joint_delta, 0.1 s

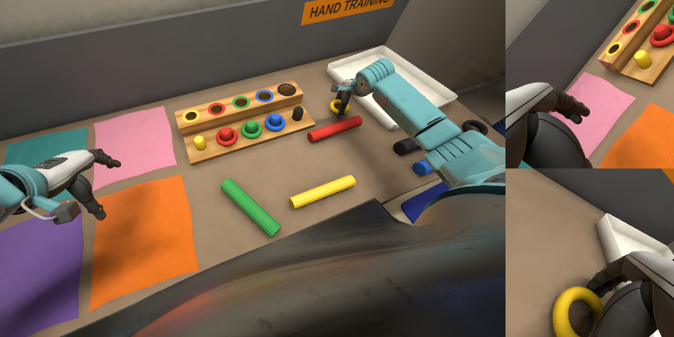R joints 26 51 -13 80 29 -62 41, 526 -539 816, -1 0 -100, 82 -58 -1, 83, tips 15 -2 125, 21 95 126, 4 96 125. L joints 46 57 -44 143 44 -88 52, 398 197 962, 0 0 -100, -97 26 0, 96, tips 15 12 123, 21 -106 124, 4 -106 125. Torso joints 300. Base. Head -22 61. Camera 132 -25 1338, 45 -18 -87, -38 -93 0

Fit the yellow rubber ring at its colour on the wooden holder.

R500500500500500500500484t500506500i500494500m500494500 Li500500500
